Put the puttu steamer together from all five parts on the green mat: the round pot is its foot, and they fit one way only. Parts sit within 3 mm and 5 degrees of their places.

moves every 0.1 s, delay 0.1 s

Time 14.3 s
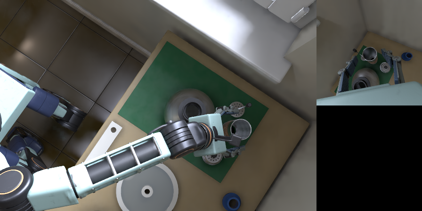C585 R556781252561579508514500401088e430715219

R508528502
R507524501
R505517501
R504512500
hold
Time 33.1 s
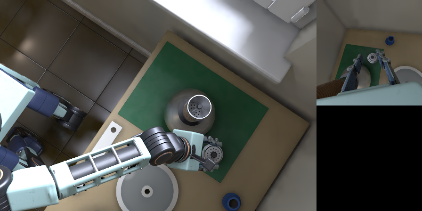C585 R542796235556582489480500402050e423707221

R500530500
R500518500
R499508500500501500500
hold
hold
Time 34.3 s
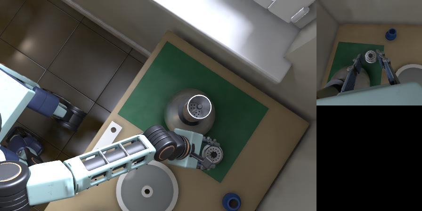C585 R543809235556582487477500403050e429711222

R506523499
R506519499
R504514499
R502510499
R501505500
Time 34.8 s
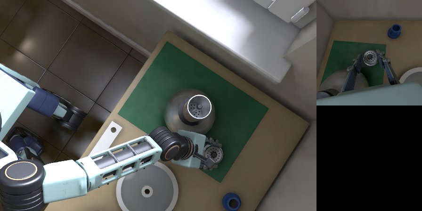C585 R545818234555582487477500403050e433716223

hold
hold
R500500500500500500460
R500500500500500500460
R500500500500500500460
R500500500500500500466
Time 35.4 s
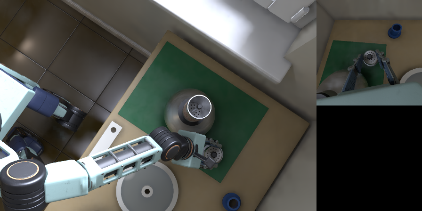C585 R545819235556582487477500403042e434717223

hold
hold
hold
hold
R500494500
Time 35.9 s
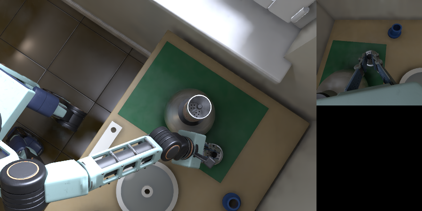C585 R545819235556582487477500403017e434717223

R500487500
R499475500500499500500
R499465501
R499455502500498500500
R499451503
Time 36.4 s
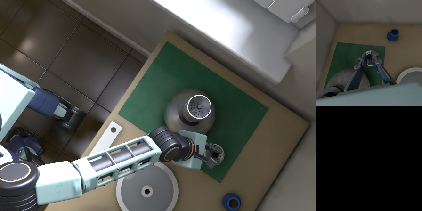C585 R545809235556582488478500402017e430713222

R498449503500498500500
R497449504500497500500
R497447505500497500500
R497448506500497500500
R496449507500497500500
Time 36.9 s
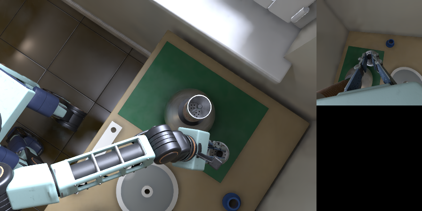C585 R544780237556582490483500402017e421705222

R496450508500497500500
R495450509500497500500
R494451510500497500500
R493450512500497500500
R492451515500497500500
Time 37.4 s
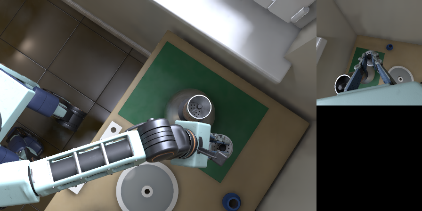C585 R541752241557582494488500401017e416700225

R490454518500497500500
R487457522
R484465527500498500500
R482476530
R482493531500498500500
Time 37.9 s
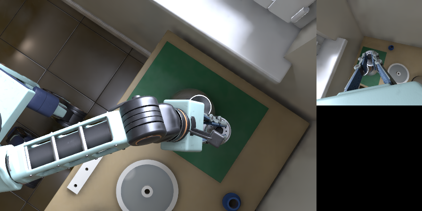C585 R535728253557582497493500400017e414695232

R483507529
R488512519
R493509511
R497505505
hold
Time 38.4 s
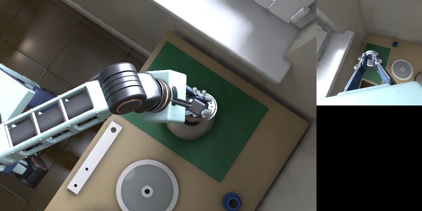C585 R527729266557582497495500400017e407690236

hold
hold
R500501500
R500503500
R499505500
R499505500
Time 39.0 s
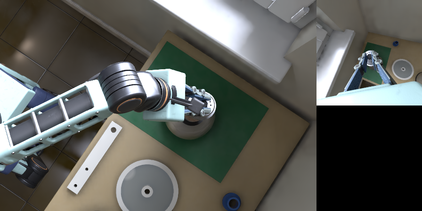C585 R527730266557582498495500400017e407690235

R500504500500499499500
R500505500
R500505500500500500500
R500504500
R500505500
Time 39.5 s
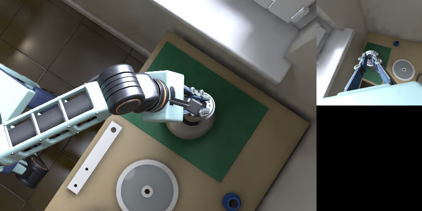C585 R527733266558582498496500400017e406690235

R500505500
R500505500
R500505500
R500505500
R500506500
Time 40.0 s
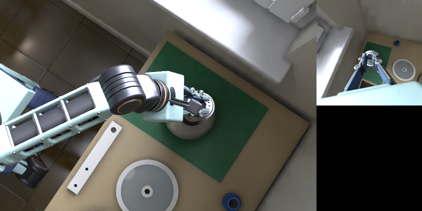C585 R527736266558582498496500400017e406690234

R500506500
R499505500
R499504499
R500504500
R500504500
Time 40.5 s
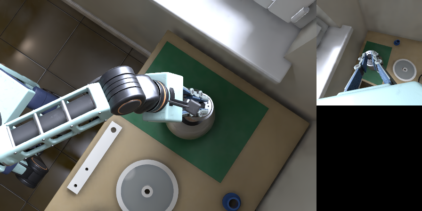C585 R527739266558582498496500400017e406690234

R500502500
hold
hold
R500500500500500500520
hold
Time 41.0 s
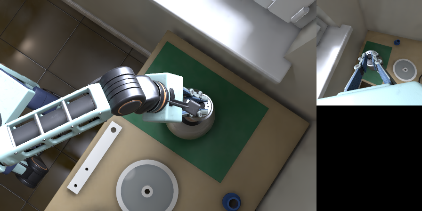C585 R527740266558582498496500400017e406690234

hold
hold
R500499500
R499494500
R496488501500500500513
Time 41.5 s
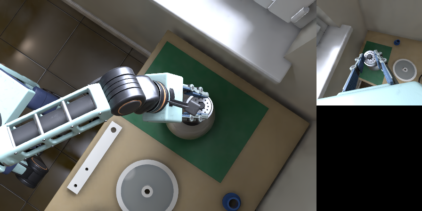C585 R527739266558582498496500400037e406690234

R492477501
R490467500
R489462500
R489464500
R492474500
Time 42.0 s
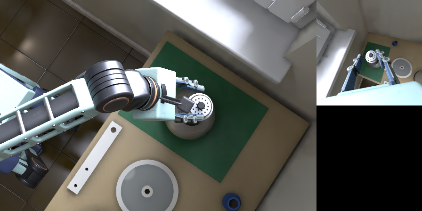C585 R522723266558582498496500400050e403688236

R495484500
R498493500
hold
hold
hold
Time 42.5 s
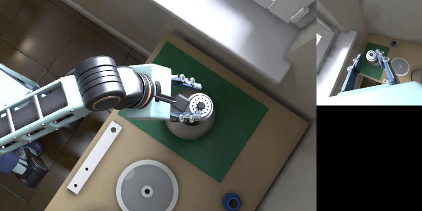C585 R520717266558582498496500400050e402687238

hold
hold
hold
hold
hold
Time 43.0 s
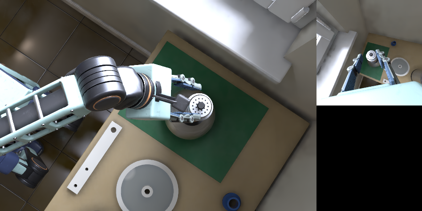C585 R520717266558582498496500400050e402687238

hold
hold
hold
hold
hold
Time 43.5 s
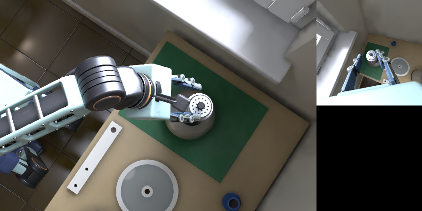C585 R520717266558582498496500400050e402687238

done
